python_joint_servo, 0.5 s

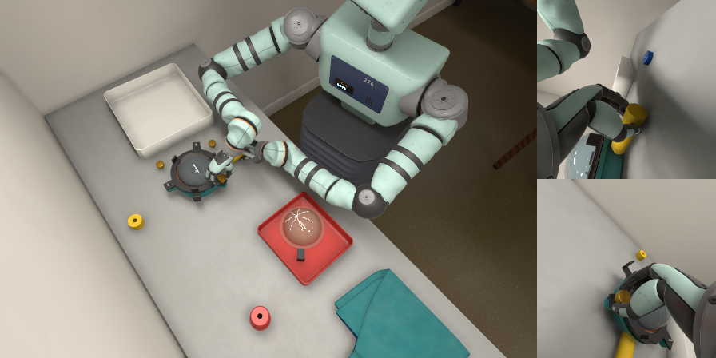R joints 64 47 -49 113 79 -125 127, 535 -157 84, -1 1 -100, 94 -34 -1, 22, tips 12 22 105, 19 57 106, 2 57 105. L joints 78 17 -83 94 38 -27 21, 411 -214 23, 36 -39 -84, 19 92 -35, 25, tips 13 -20 104, 18 -58 105, 3 -58 105. Torso joints 197. Base. Camera 816 269 979, -37 -31 -88, -66 75 1
right.servo_j([1.110, 0.825, -0.860, 1.978, 1.382, -2.185, 2.220])
right.gripper.move(0.022)
right.move_thumb(0.012, 0.022, 0.105)
right.move_index(0.019, 0.057, 0.106)
right.move_middle(0.002, 0.057, 0.105)
left.servo_j([1.364, 0.302, -1.451, 1.633, 0.659, -0.474, 0.361])
left.gripper.move(0.025)
left.move_thumb(0.013, -0.020, 0.104)
left.move_index(0.018, -0.058, 0.105)
left.move_middle(0.003, -0.058, 0.105)
torso.move(0.197)
base.move(0.000, 0.000, 0.000)

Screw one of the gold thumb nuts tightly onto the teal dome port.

right.servo_j([0.960, 0.982, -0.663, 1.862, 1.589, -1.350, 0.464])
right.gripper.move(0.033)
right.move_thumb(0.013, 0.017, 0.105)
right.move_index(0.018, 0.062, 0.106)
right.move_middle(0.004, 0.062, 0.106)
left.servo_j([1.364, 0.302, -1.452, 1.630, 0.662, -0.473, 0.362])
left.gripper.move(0.010)
left.move_thumb(0.021, -0.071, 0.067)
left.move_index(0.017, -0.019, 0.081)
left.move_middle(0.004, -0.035, 0.095)
